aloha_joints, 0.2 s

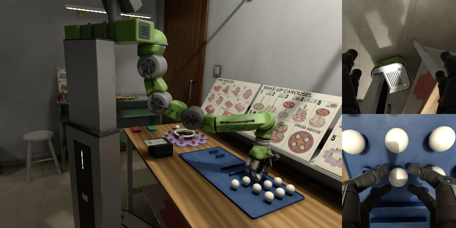R joints 68 14 44 42 136 125 -84, 270 -669 48, 0 0 -100, -89 46 0, 28, tips 19 -22 146, 18 22 146, -18 22 146, -18 -22 147. L joints 63 -17 82 50 115 154 -146, 270 562 152, 0 0 -100, 95 -31 0, 126, tips 18 74 147, 18 -74 147, -18 -74 147, -18 74 147. Torso joints 698. Base. Camera -663 -861 539, 78 57 -25, 60 -80 4
[1.093, -0.294, 1.438, 0.866, 2.004, 2.684, -2.545, 1.00, 0.018, 0.074, 0.147, 0.018, -0.074, 0.147, -0.018, -0.074, 0.147, -0.018, 0.074, 0.147, 1.188, 0.241, 0.774, 0.732, 2.380, 2.175, -1.475, 0.22, 0.019, -0.022, 0.146, 0.018, 0.022, 0.146, -0.018, 0.022, 0.146, -0.018, -0.022, 0.147, 0.698, 0.000, 0.000, 0.000]

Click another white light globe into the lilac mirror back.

[1.093, -0.294, 1.437, 0.866, 2.004, 2.684, -2.545, 1.00, 0.018, 0.074, 0.147, 0.018, -0.074, 0.147, -0.018, -0.074, 0.147, -0.018, 0.074, 0.147, 1.188, 0.237, 0.772, 0.737, 2.383, 2.170, -1.471, 0.22, 0.019, -0.021, 0.146, 0.018, 0.021, 0.146, -0.018, 0.021, 0.146, -0.018, -0.020, 0.146, 0.698, 0.000, 0.000, 0.000]
